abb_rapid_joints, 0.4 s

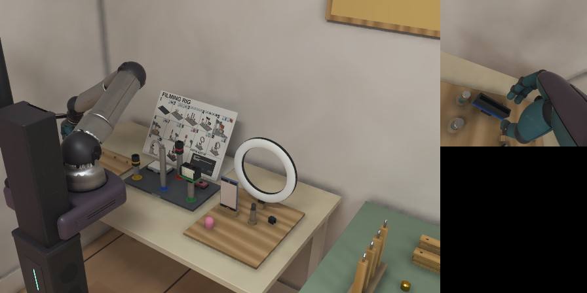R joints -16 69 56 90 85 -26 -135, 377 505 852, -1 0 -100, 31 95 0, 36, tips 15 22 124, 24 72 126, 6 73 125, -10 40 66, -21 39 59. Torso joints 703. Base. Camera -679 -1016 1781, 72 50 -47, 58 -81 2
MoveAbsJ [-16.5,68.9,56.2,90.5,85.2,-26.5,-135.4], vmax, fine, tool0;
g_MoveTo 35.6;
Set_thumb [15.2,21.6,124.0];
Set_index [24.0,71.8,125.7];
Set_middle [6.0,72.5,125.3];
Set_ring [-9.6,40.0,66.4];
Set_little [-21.0,39.3,59.4];
Set_torso [703.0];
Set_base [0.0,0.0,0.0];

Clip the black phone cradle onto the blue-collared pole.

MoveAbsJ [-20.0,72.1,54.8,87.1,82.9,-25.5,-135.0], vmax, fine, tool0;
g_MoveTo 36.2;
Set_thumb [15.4,21.7,124.0];
Set_index [24.0,72.0,125.7];
Set_middle [6.0,72.7,125.4];
Set_ring [-9.7,40.0,66.7];
Set_little [-21.7,39.5,59.2];
Set_base [0.1,0.0,0.0];
